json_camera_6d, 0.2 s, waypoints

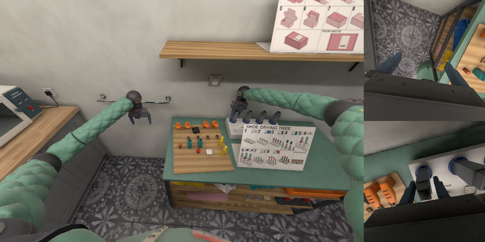R 439 -54 1031, 1 72 70, 100 3 -4, 45. L -285 11 893, 0 72 70, 100 0 0, 110. Base. Camera 1639, 0 -71 -70
{"right": {"position": [0.439, -0.054, 1.031], "rotation": [0.051, -0.697, 0.716, 0.999, 0.028, -0.043], "gripper": 0.045}, "left": {"position": [-0.285, 0.011, 0.893], "rotation": [0.002, -0.698, 0.716, 1.000, 0.000, -0.003], "gripper": 0.110}, "base": [0.000, 0.000, 0.000]}

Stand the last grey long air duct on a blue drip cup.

{"right": {"position": [0.439, -0.060, 1.024], "rotation": [0.051, -0.696, 0.717, 0.999, 0.027, -0.045], "gripper": 0.045}, "left": {"position": [-0.285, 0.011, 0.893], "rotation": [0.002, -0.698, 0.716, 1.000, 0.000, -0.003], "gripper": 0.110}, "base": [0.000, 0.000, 0.000]}
